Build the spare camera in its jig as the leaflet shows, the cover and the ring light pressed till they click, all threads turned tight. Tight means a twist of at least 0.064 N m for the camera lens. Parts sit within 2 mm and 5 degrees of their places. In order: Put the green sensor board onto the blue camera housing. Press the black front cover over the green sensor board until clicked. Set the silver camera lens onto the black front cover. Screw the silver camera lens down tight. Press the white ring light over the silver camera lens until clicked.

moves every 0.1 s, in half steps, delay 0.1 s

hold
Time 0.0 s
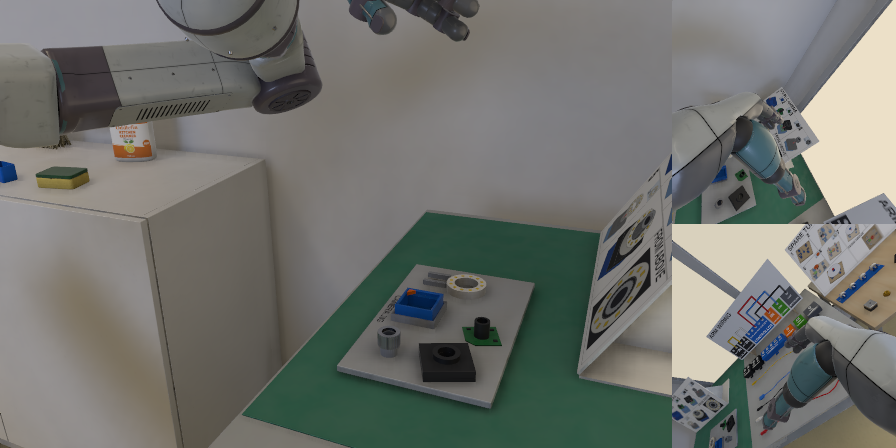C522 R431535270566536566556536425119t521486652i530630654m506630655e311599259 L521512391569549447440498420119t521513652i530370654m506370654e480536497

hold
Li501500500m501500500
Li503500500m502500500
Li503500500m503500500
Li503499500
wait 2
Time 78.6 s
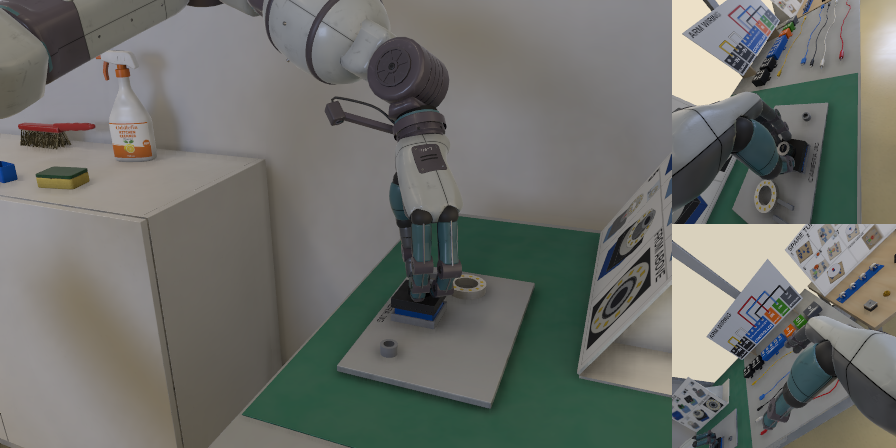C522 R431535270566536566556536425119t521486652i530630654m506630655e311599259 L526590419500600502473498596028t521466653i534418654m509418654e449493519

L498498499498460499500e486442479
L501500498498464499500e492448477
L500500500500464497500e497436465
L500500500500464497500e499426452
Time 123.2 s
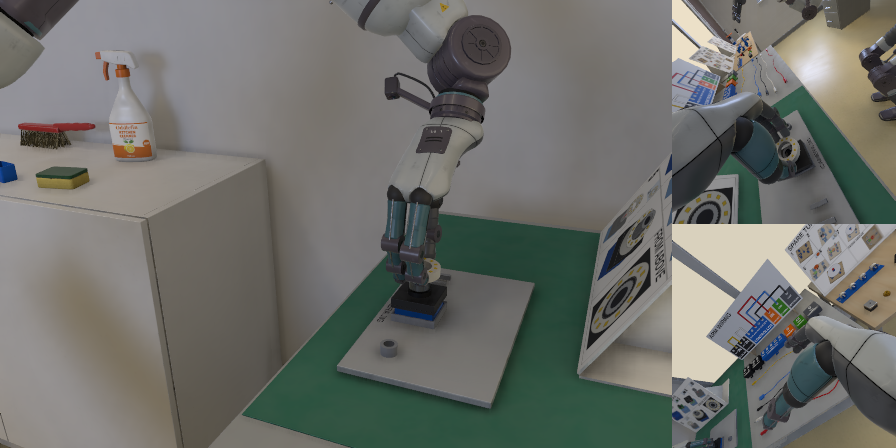C522 R431535270566536566556536425119t521486652i530630654m506630655e311599259 L525584419501600501544499590044t521475653i533410654m509410654e464455470

hold
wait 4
L502500501500502500500
L503502502500504500500
L503508502
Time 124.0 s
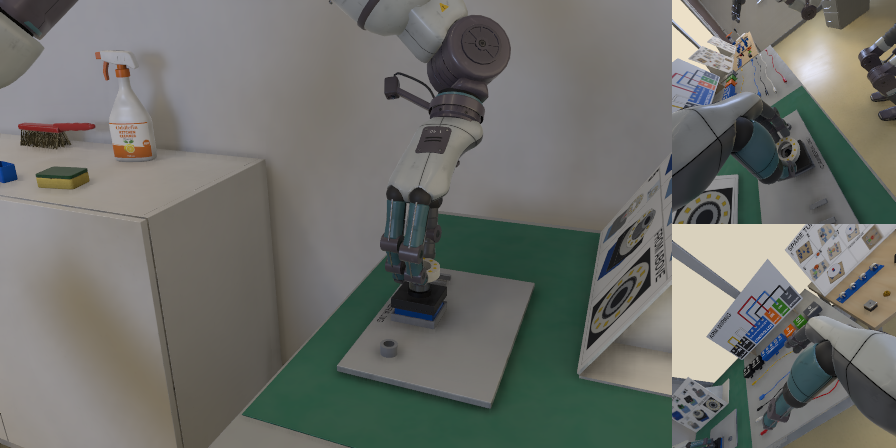C522 R431535270566536566556536425119t521486652i530630654m506630655e311599259 L525584419501600501544499590044t521475653i533410654m509410654e464455470

L502512501
L500512500
L501512498
L500512497
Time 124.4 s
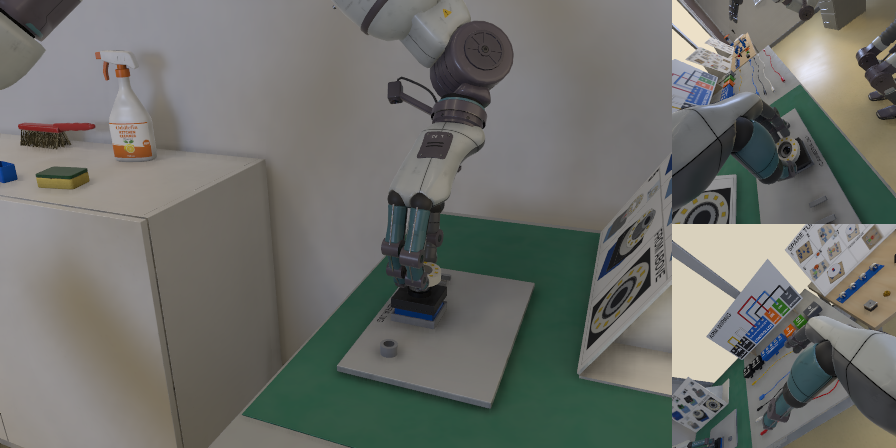C522 R431535270566536566556536425119t521486652i530630654m506630655e311599259 L525586420500600501546499589044t521475653i533410654m509410654e466457470

L500512500
L500510500
L500510500
L500512500
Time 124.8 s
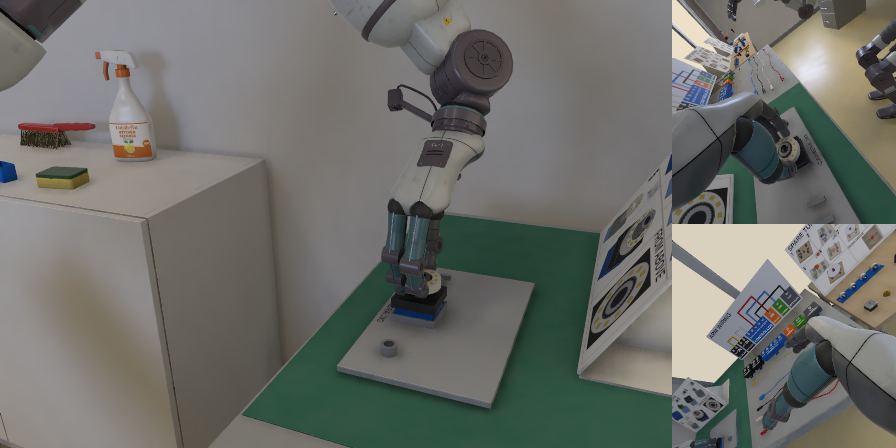C522 R431535270566536566556536425119t521486652i530630654m506630655e311599259 L525588419501600501546499589044t521475653i533410654m509410654e467458470

L500512500
L500512500t499491499i500504500
L500510500
L500508500
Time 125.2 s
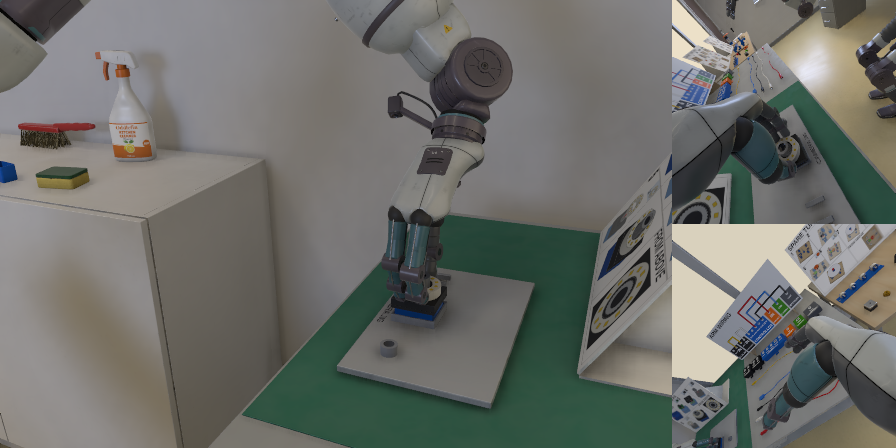C522 R431535270566536566556536425119t521486652i530630654m506630655e311599259 L525591419501600501546499589045t521475653i534410654m509410654e468459470

L500500500
hold
hold
hold
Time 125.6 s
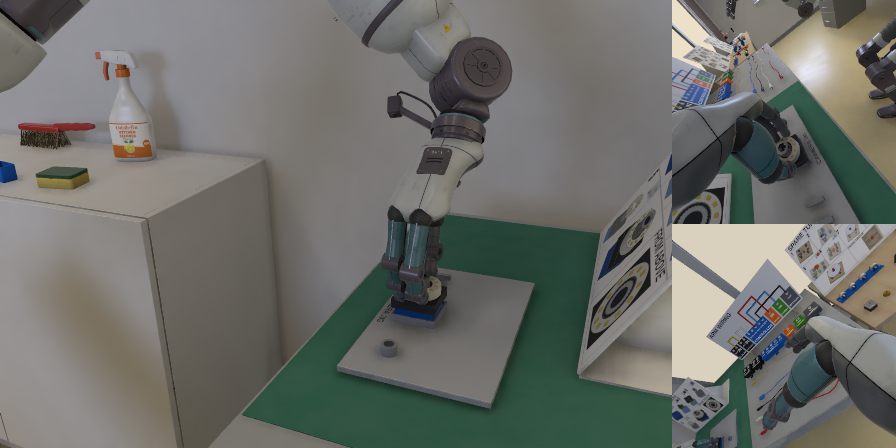C522 R431535270566536566556536425119t521486652i530630654m506630655e311599259 L525590419501600501546499589044t520475653i534411655m509410654e468459470

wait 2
L500504500t502486498i499506499m500507499
L500508500t503476495i499511498m500511497
L500514500t504469493i499514497m499514496
L500516500t503469492
L500516500t503468492i498515497m499515496
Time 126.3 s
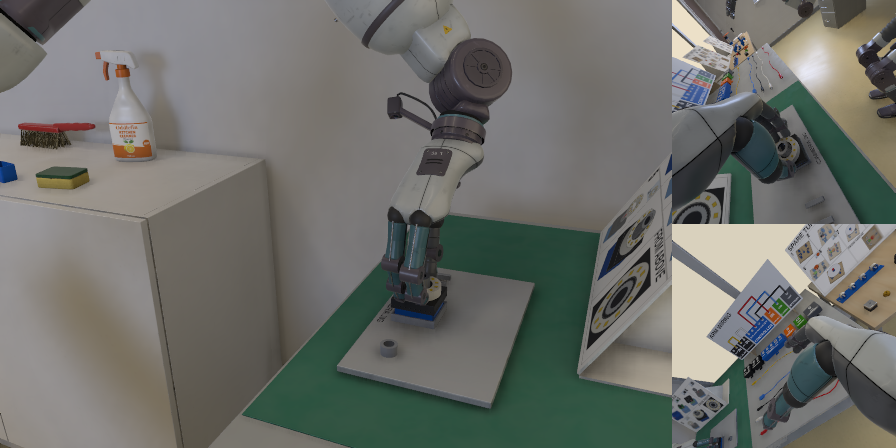C522 R431535270566536566556536425119t521486652i530630654m506630655e311599259 L525591419501600501546499589043t520475653i534412654m509411654e468459470

L500518500
L502520501t504469492
L502520501
L502522501
hold
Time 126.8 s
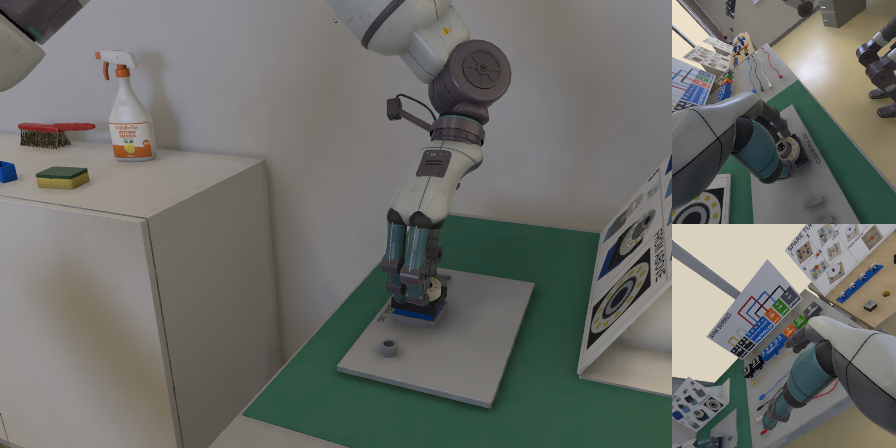C522 R431535270566536566556536425119t521486652i530630654m506630655e311599259 L525591419501600500546499589042t521475653i534412654m508412654e468460471

hold
hold
L503502500t502479496i499509498m500509498
L502502501t500495500i500502500m500502500
Lt500501500i500499500m500500499
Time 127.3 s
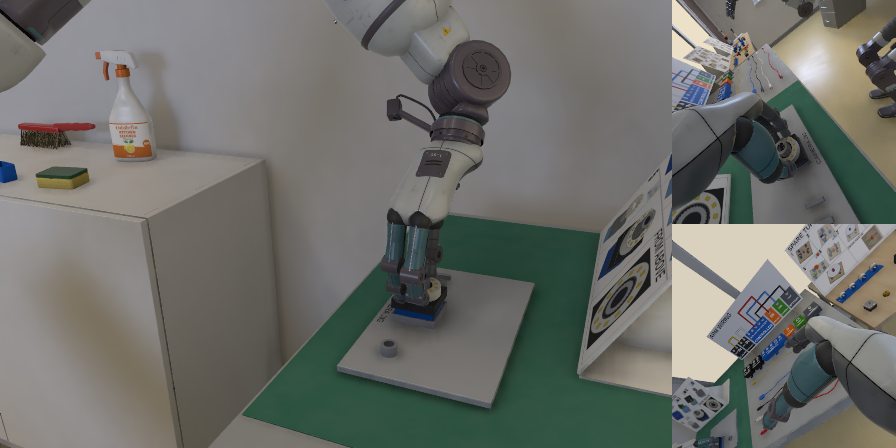C522 R431535270566536566556536425119t521486652i530630654m506630655e311599259 L525591419501600500546499589043t521475653i534412654m508412654e468460471

L500502500
L500496500t500500499i500499500m500499500
L500486500t500501500
L500468500t500503500i500496500m500496500
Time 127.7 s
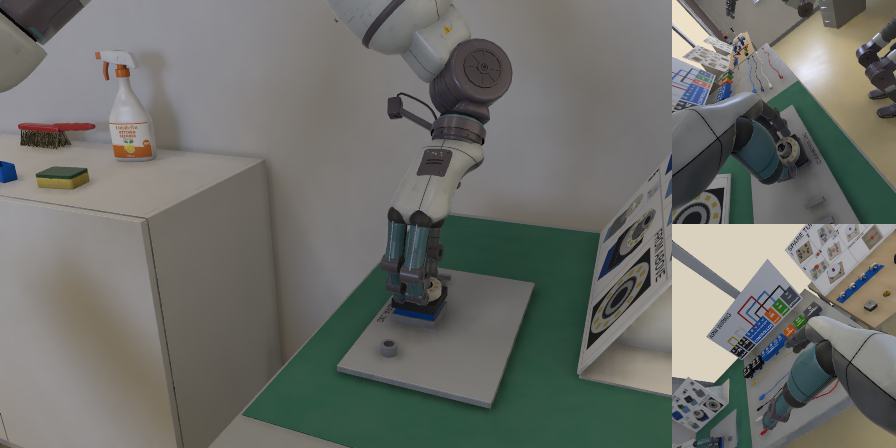C522 R431535270566536566556536425119t521486652i530630654m506630655e311599259 L525590419501600501546499589047t520477653i534410655m508410654e468459470

L498452499t501506500i500492500m500492500
L498438499499494492500t501508500i500489500m500490500
L496436499499488484500t501510500i500489500m500489501e440454523
L494440501500482477500t500510500i499489500m501489500e427460547
